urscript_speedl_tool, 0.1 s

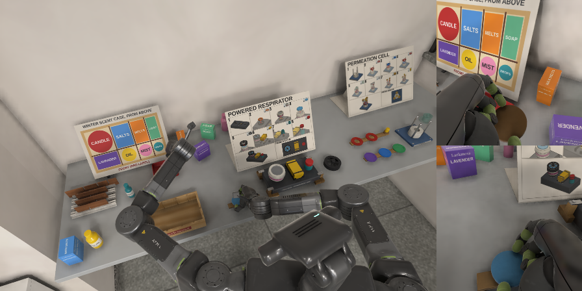R 1 1041 615, -52 85 10, 21 1 98, 29, tips 16 17 108, 16 77 109, 6 44 66, -10 40 60, -21 40 54. L -229 890 797, 23 87 45, 90 -1 -44, 29, tips 16 -17 107, 16 -77 108, 6 -45 65, -10 -42 59, -22 -41 53. Base. Camera 1053, -6 74 67, 100 8 0

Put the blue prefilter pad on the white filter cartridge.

speedl(in_tool([0.060, 0.011, -0.129, -0.04, -0.01, 0.08]), a=5) # right
rq_move(218) # right
set_thumb([-0.003, 0.011, -0.010]) # right
set_index([0.006, -0.018, -0.021]) # right
set_middle([0.000, 0.000, 0.000]) # right
set_ring([0.000, 0.000, 0.000]) # right
set_little([0.000, 0.000, 0.000]) # right
speedl(in_tool([0.000, 0.000, 0.000, 0.00, 0.00, 0.00]), a=5) # left
rq_move(219) # left
set_thumb([0.000, 0.000, 0.000]) # left
set_index([0.000, 0.000, 0.000]) # left
set_middle([0.000, 0.000, 0.000]) # left
set_ring([0.000, 0.000, 0.000]) # left
set_little([0.000, 0.000, 0.000]) # left
set_base([0.000, 0.000, 0.00])
